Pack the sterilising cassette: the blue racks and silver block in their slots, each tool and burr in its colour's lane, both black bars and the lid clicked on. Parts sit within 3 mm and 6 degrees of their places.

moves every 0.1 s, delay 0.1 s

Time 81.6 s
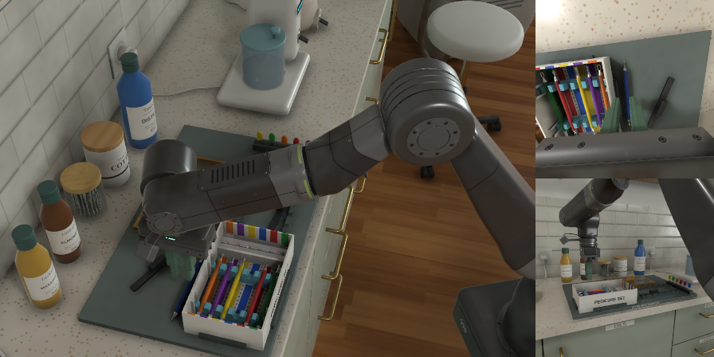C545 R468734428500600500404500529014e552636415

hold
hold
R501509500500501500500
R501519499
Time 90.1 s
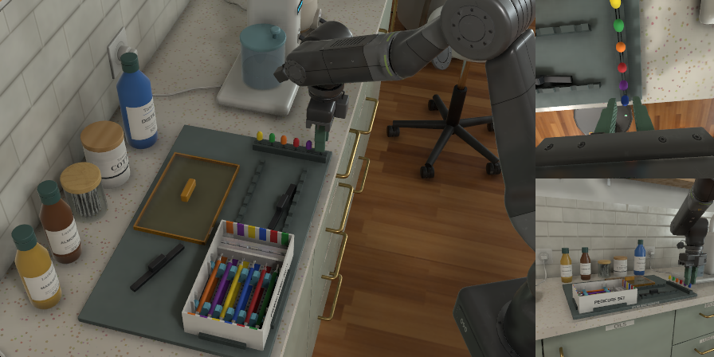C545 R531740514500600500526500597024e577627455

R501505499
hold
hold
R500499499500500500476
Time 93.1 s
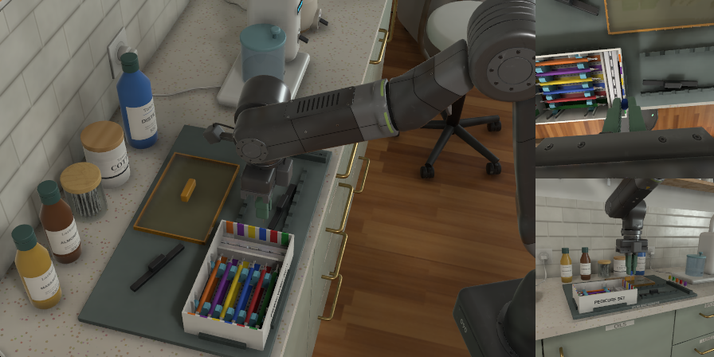C545 R501726452500600500526500597010e576620425

R499501495
R501499500
hold
hold
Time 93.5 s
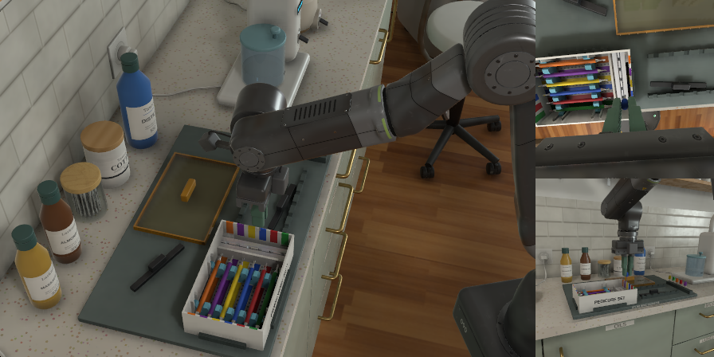C545 R500727451500600500526500597010e576621424

hold
R502499500
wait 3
R501507498498500499500
R501515495496499498500
R500521495497499498500
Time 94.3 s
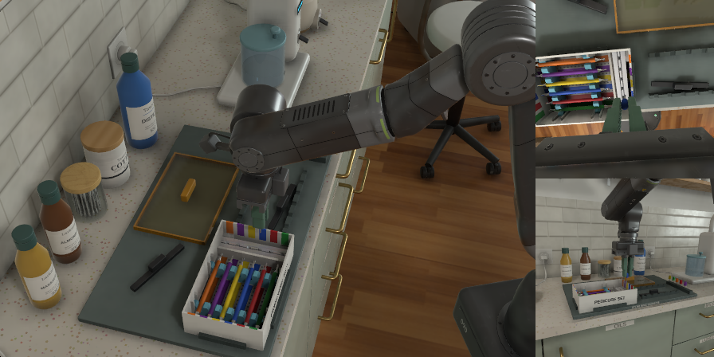C545 R501730450501600497526502597010e574622425

R501520497499500499500
R501515498
R501509499
R501505500
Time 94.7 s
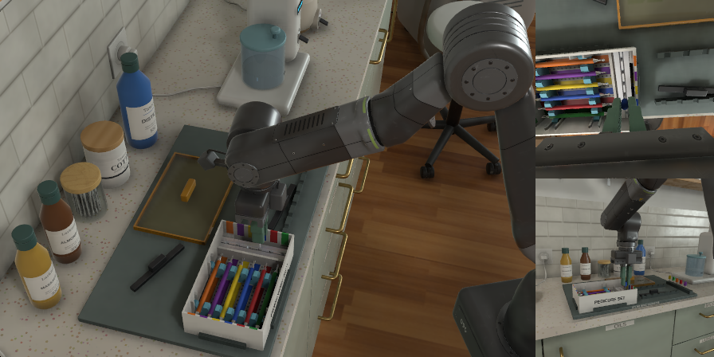C545 R500737450502600496526503597010e570624425

R501502500
R501501500501500500500
R501502499502500500500
R501504499503500499500
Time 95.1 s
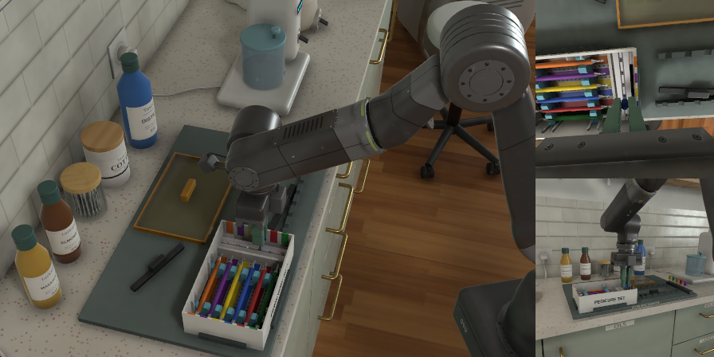C545 R500738450502600497526502597010e569624425

R501506499504500499500
R501505499504500499500
R502504499504500499500
R501502499
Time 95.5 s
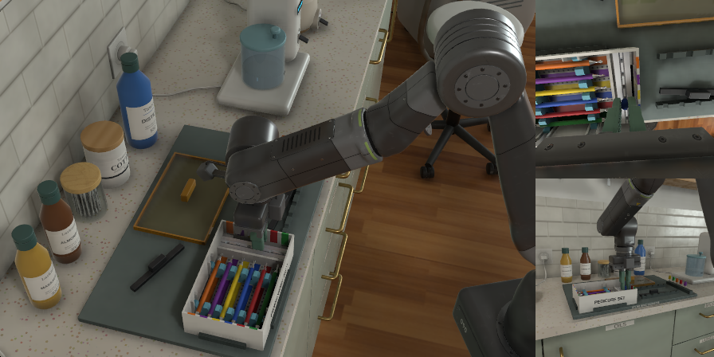C545 R500740449504600503526496597010e567625424

R501501500
hold
hold
R501500500500500501510
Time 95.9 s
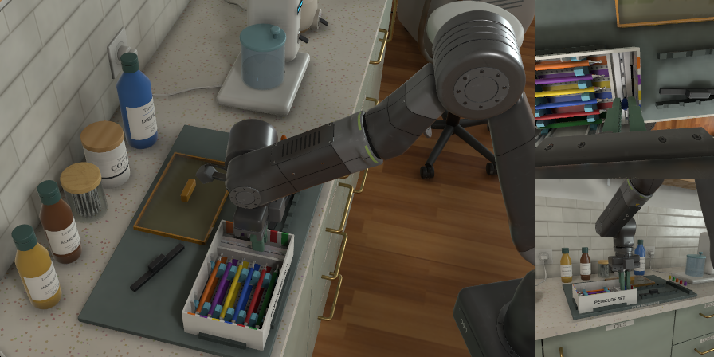C545 R500740449505600504526495597010e567625424

R501500500500500501505
R501500500500500500500
hold
hold
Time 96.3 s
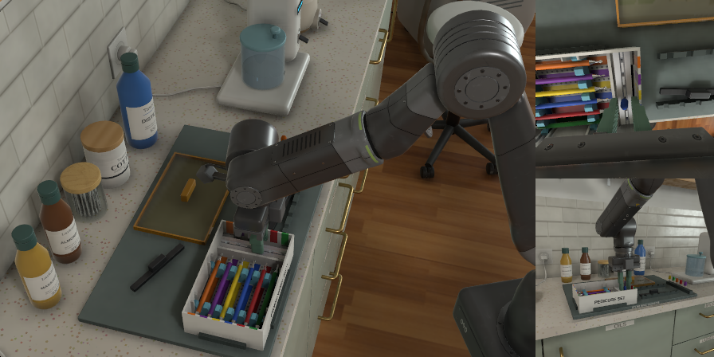C545 R500741449504600504525495597019e567625423

hold
hold
hold
R501494499
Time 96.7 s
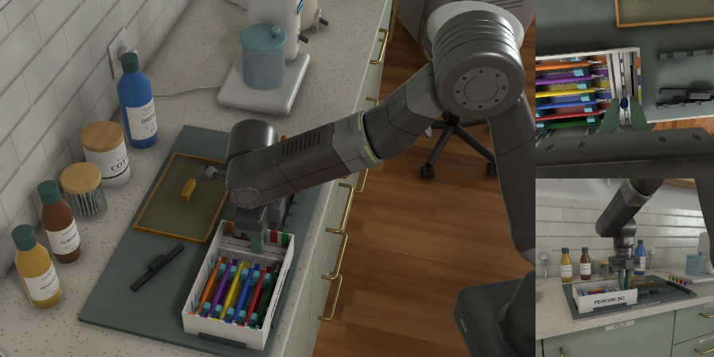C545 R500741449504600504525495597015e567625424

R501485499
R500476501
R500471505
R500476516500500500509
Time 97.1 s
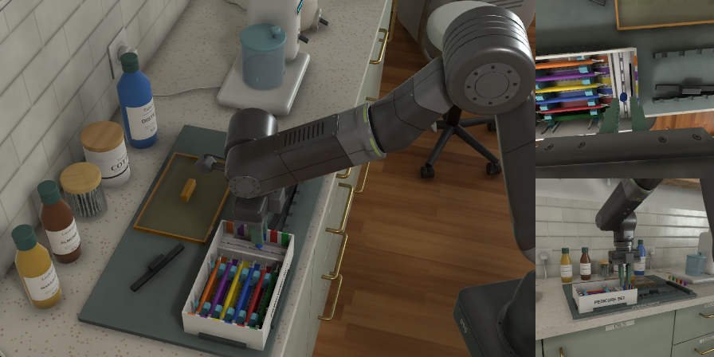C545 R500732450504600504526495597015e571623423

R500487531500500501500
R500497543499500501500
R500500550
R500501553499500501500
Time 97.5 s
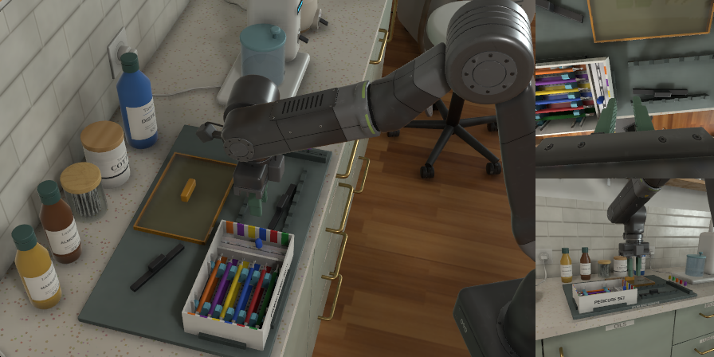C545 R500729464503600503526497597024e571623428

R501501554
R501500554500500501500
R501500553500500501500
R501501553
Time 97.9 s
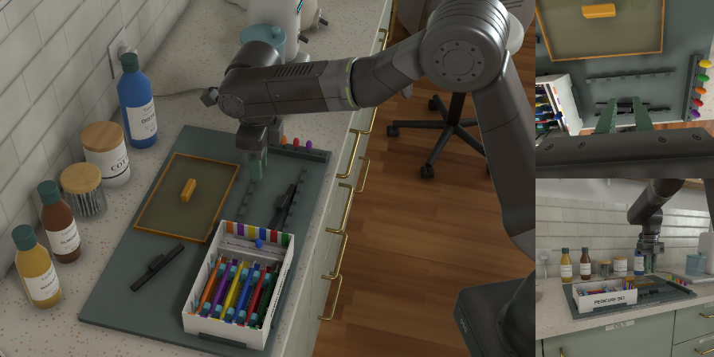C545 R499730490502600501525498597024e566629442

R500503553500500501500
R500505552
R501507551500500501500
R501508544
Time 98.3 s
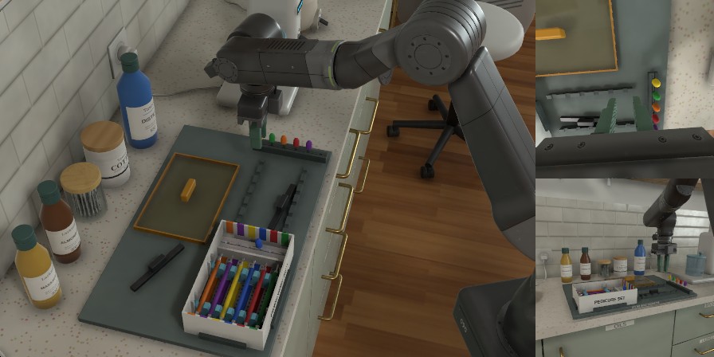C545 R499732510501600500525499597024e563635452

R501508534500500501500
R501506521
hold
hold
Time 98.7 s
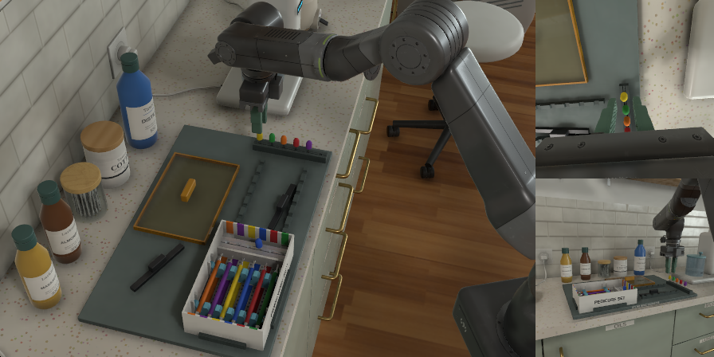C545 R499735523500600500526500597024e560642462

hold
hold
R501506498500501501500
R502512497
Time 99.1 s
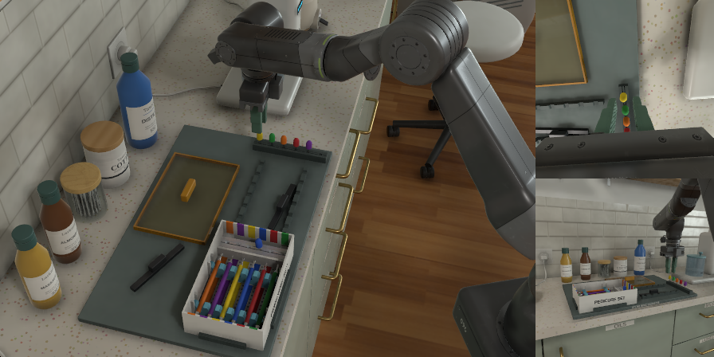C545 R499736523500600500526500597024e560642462

R502513498
R501511499
R501508499
R501504499
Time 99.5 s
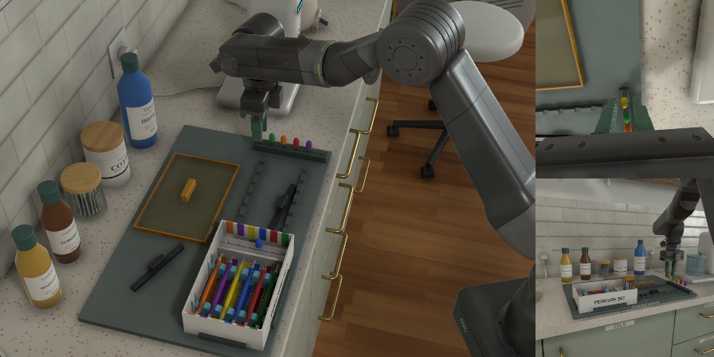C545 R499741523500600500526500596024e559644462

R501501499
hold
hold
R501499499500500500476
hold
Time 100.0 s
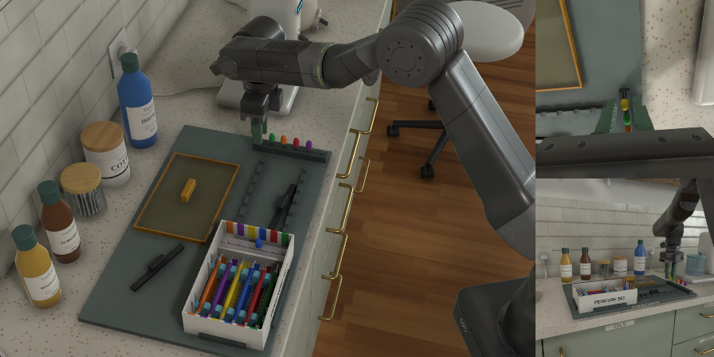C545 R499742523500600500526500596024e559644462

hold
hold
hold
hold
R501493499
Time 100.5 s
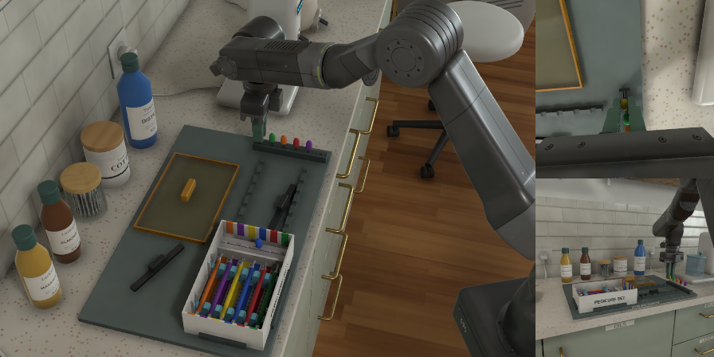C545 R499742523500600500526500596010e559644462

R501487499
R501481495
R501478488
R500472478
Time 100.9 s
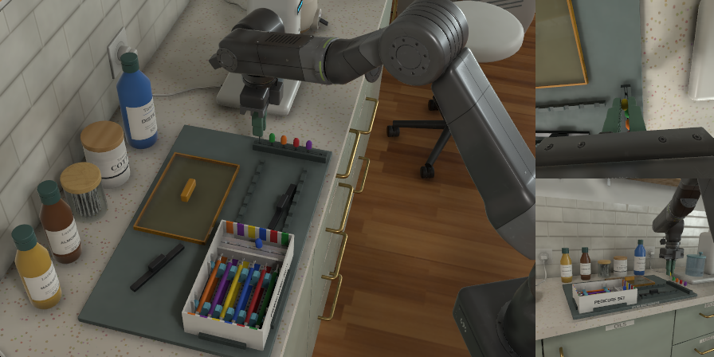C545 R499735520500600500526500596010e561641460

R500466470
R500468461
R499476454
R498487449
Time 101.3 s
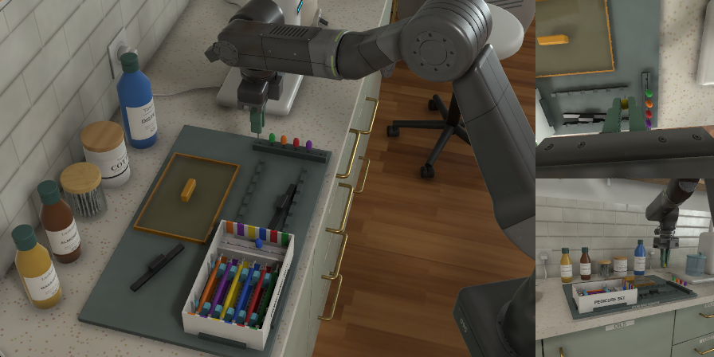C545 R498723505500600500526500596010e566632449

R498494448
R498498447
R499500446
R498502446
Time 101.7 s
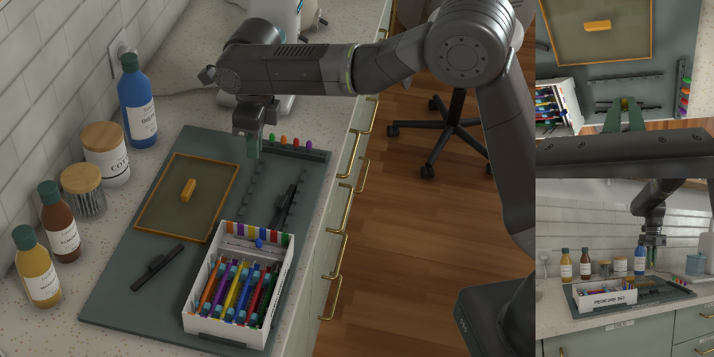C545 R497722482500600500526500596010e570626438

R498503447
R498506448
R499508451499499500500
R500508460
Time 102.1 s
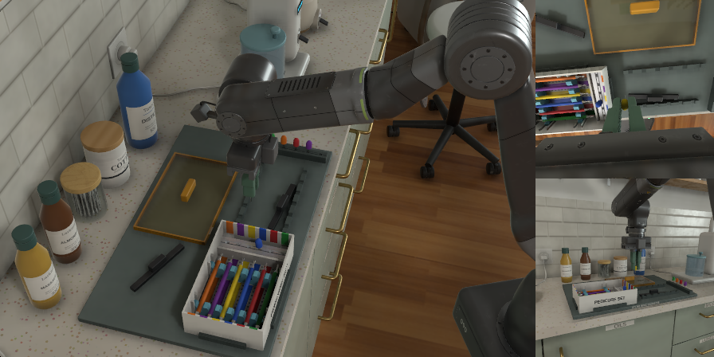C545 R496725461500600500526500597010e572623428

R500506472
R500503485500500500500
hold
hold
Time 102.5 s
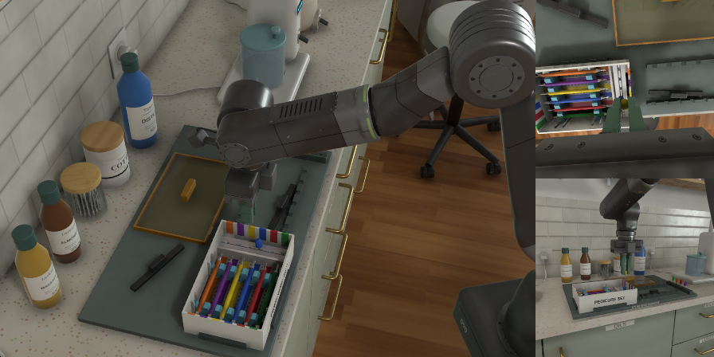C545 R496726453500600500525500597010e572623425

hold
R501508497499500500500
R501516494498501500500
R501521494
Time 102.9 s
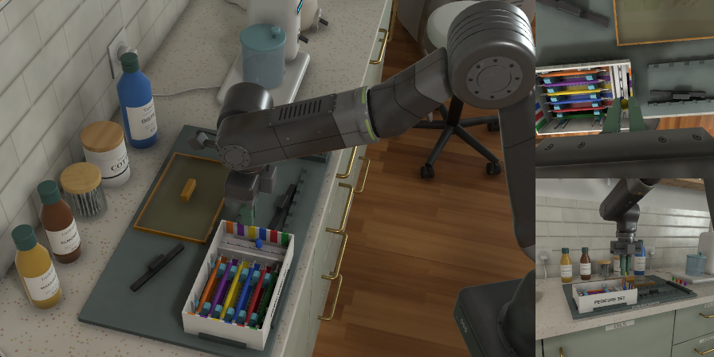C545 R496729452500600499526501597010e571623425

R501520497
R501515499
R501509499
R501504499
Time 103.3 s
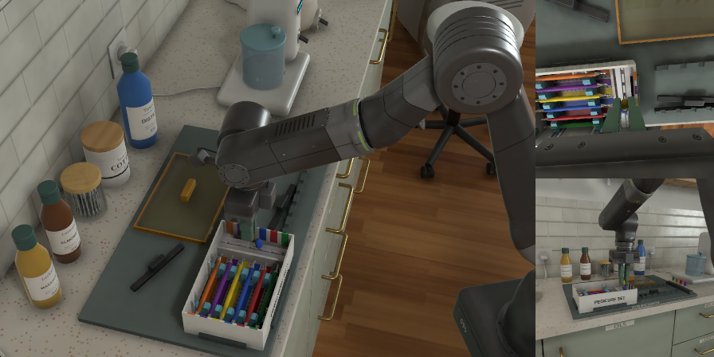C545 R496737451500600498526502596010e567626426

R501502499
R501502500
R501503500502500499500
R501504499503500499500
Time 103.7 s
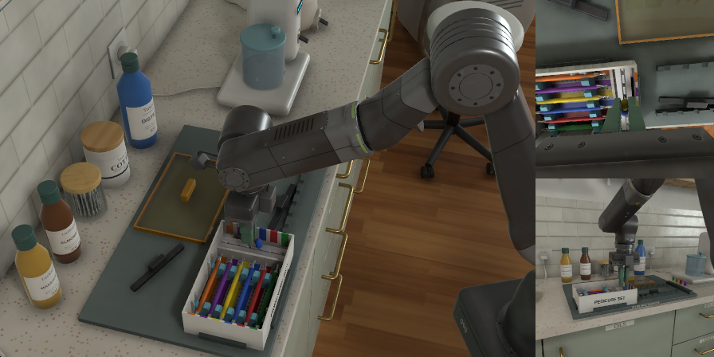C545 R495738451501600499526501596010e566626425

R501505498504499499500
R501505499504500499500
R501504499504500499500
hold
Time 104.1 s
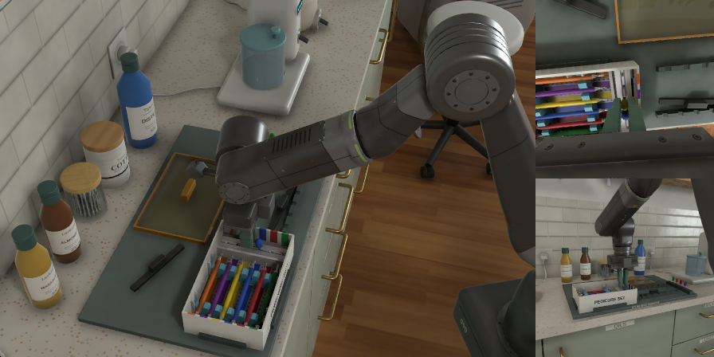C545 R495741451503600505526495596010e565627424

hold
hold
R501500500500500500510
R501500500500500500505
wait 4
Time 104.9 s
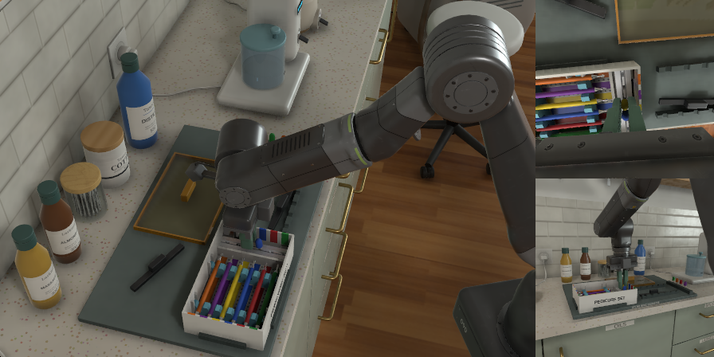C545 R495741451503600505526494596010e564627424

hold
hold
R501494499
R501486498
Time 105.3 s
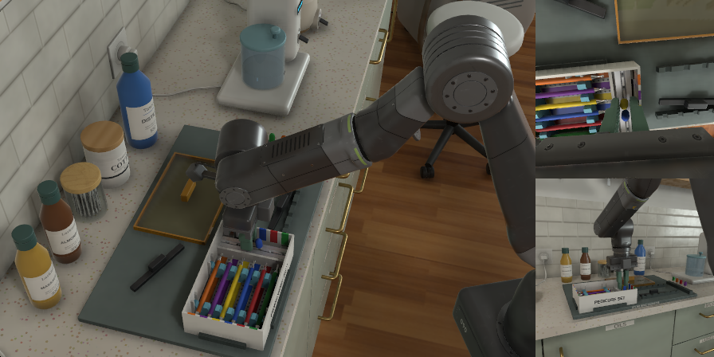C545 R495741451503600505526494596015e565627424

R501477500
R502471503
R505475513500500500509
R510486527499500500500
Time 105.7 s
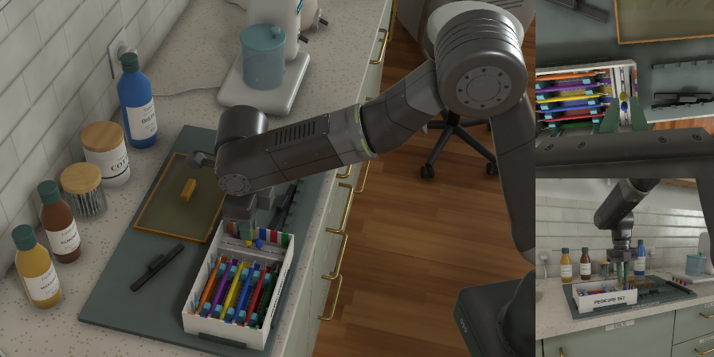C545 R496731452502600505526494596015e570624424

R514495539
R516499546499500501500
R518500549499500501500
R518501550
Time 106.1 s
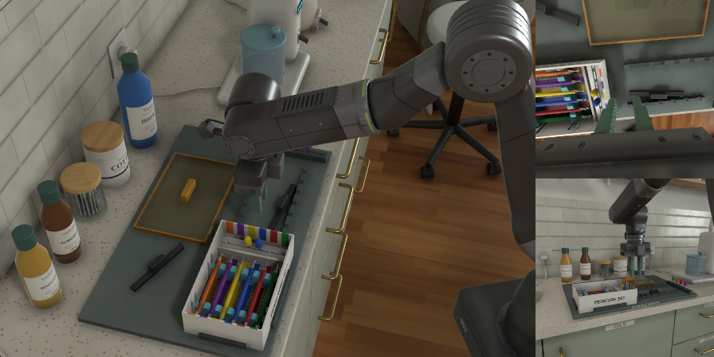C545 R501729469502600503526496597024e572624432

R518501550499500500500
R518501549499500501500
R518501549
R518502549500500501500
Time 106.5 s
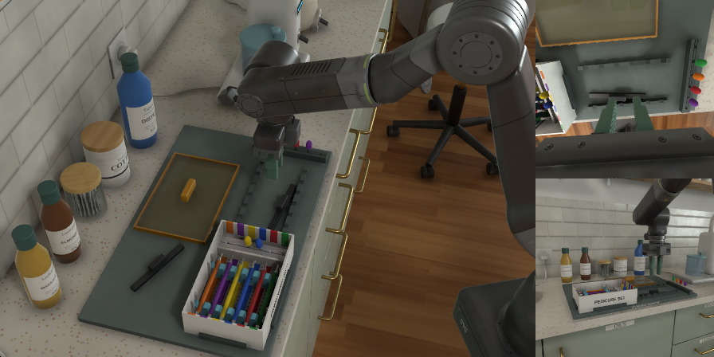C545 R508730488501600501526498597024e573625440

R518505549499500500500
R518507548
R515509541
R512508530
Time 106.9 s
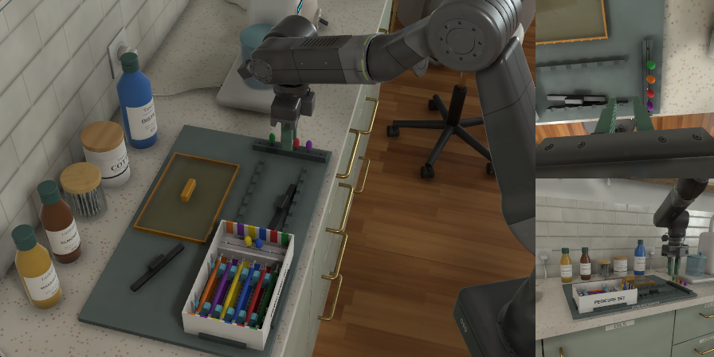C545 R516733511501600500526500597024e572630454

R508505518500500501500
R504501508
hold
hold
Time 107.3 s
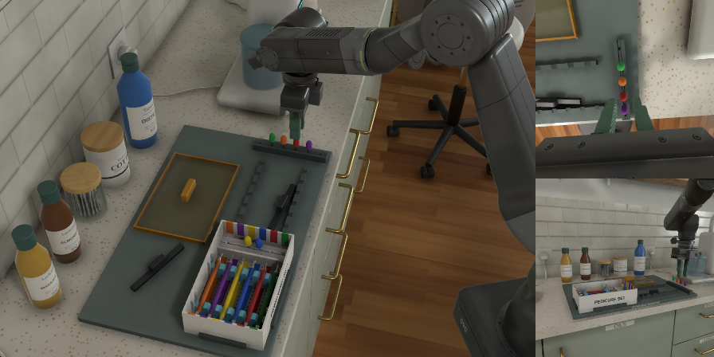C545 R518735518500600500526500597024e572631457

hold
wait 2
R500499498
hold
hold
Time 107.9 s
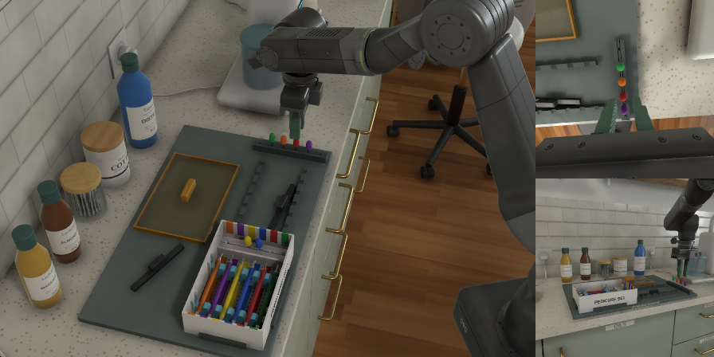C545 R518735518500600500526500597024e572631457

hold
R501506499
R501513498
R501515498
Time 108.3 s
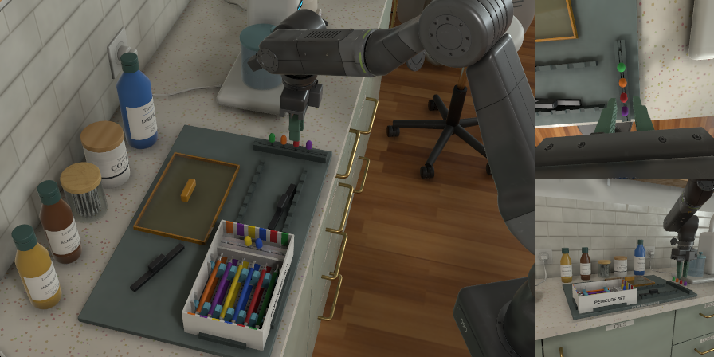C545 R518738518500600500526500597024e571632458

R501512498
R502508499
R501504499
R501501499
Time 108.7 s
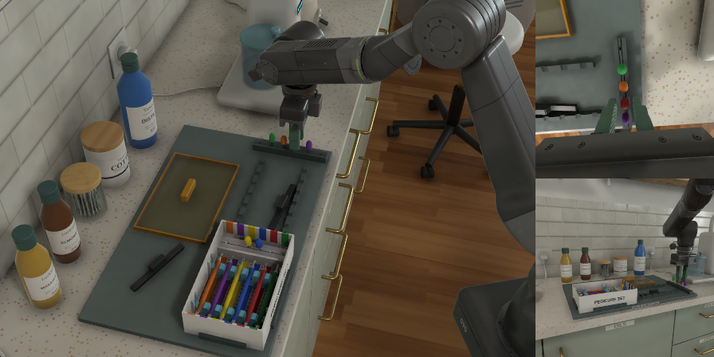C545 R518741518500600500526500597024e570633458

R501500499
hold
R501499500501500500476
hold
R501499499500500500500
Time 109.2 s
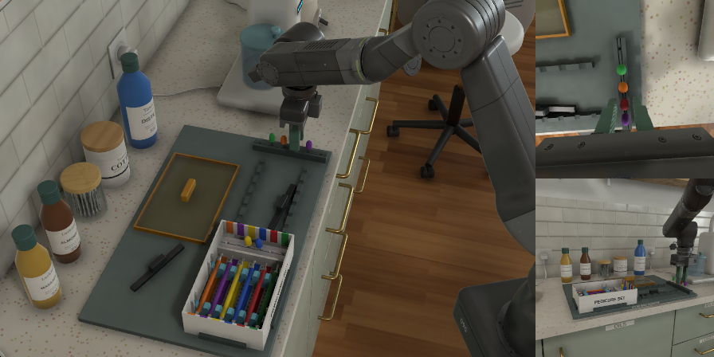C545 R518742518500600501526499597024e570633458

hold
hold
hold
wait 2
R501493499
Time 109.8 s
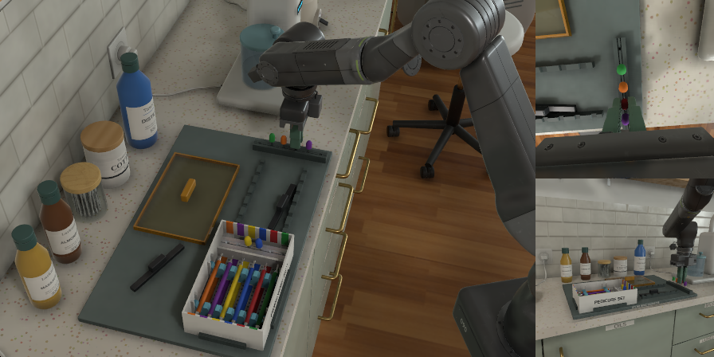C545 R518742518500600500526500597010e570633458

R501486498
R499478492
R498473484
R496467472
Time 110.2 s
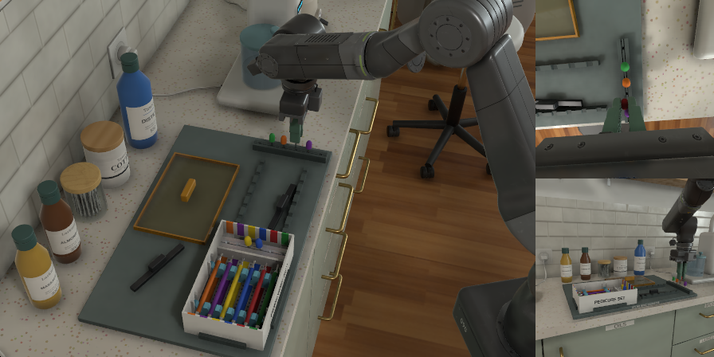C545 R518735516500600500526500597010e571631457

R494464462
R492470452
R491481446
R490491443
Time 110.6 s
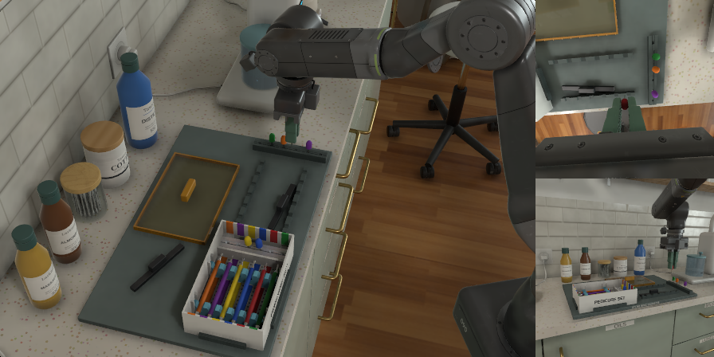C545 R514722496500600501526499597010e578622442

R490498442
R490502441
R491503441
R491505442
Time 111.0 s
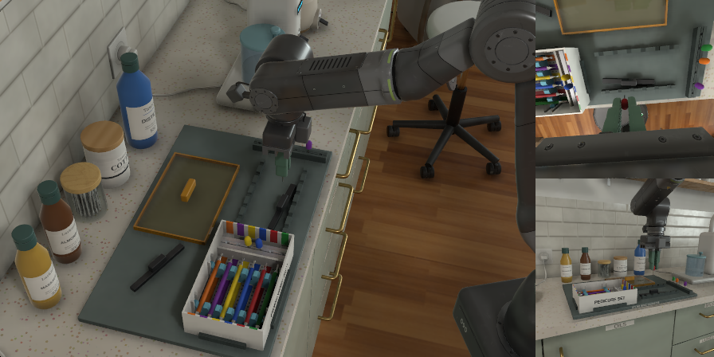C545 R509722471500600501526499597010e581619431

R491508445
R492509455
R495508467
R498504482
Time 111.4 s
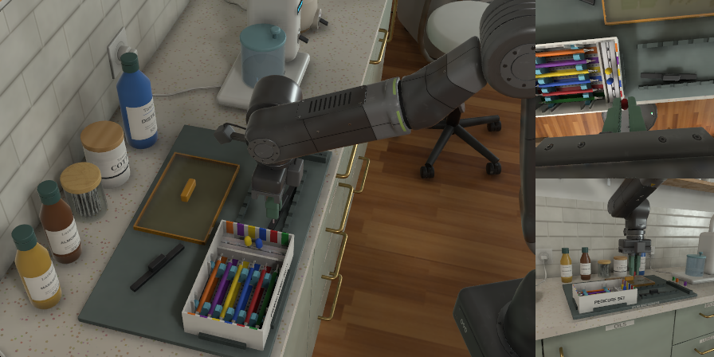C545 R506726451500600501526499597010e580619424

R500501494
hold
hold
hold
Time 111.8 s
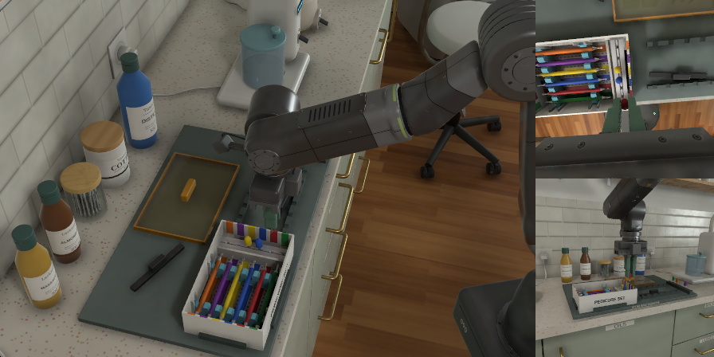C545 R506726450500600500526500597010e580619423

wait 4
R501508498500500499500
R501516495501500499500
R500521495
R501520497
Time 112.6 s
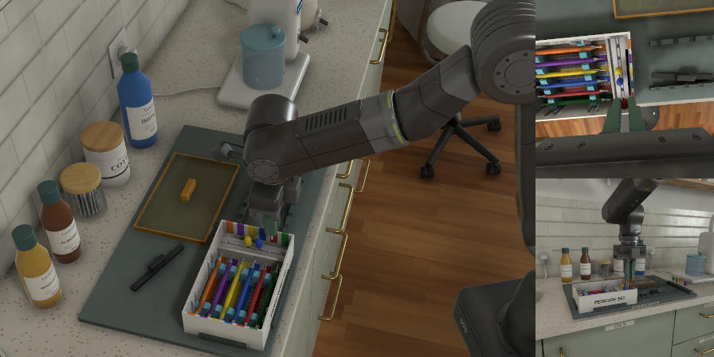C545 R505732449501600501526499597010e577620423

R501516499
R501509499
R501504499
R501502500
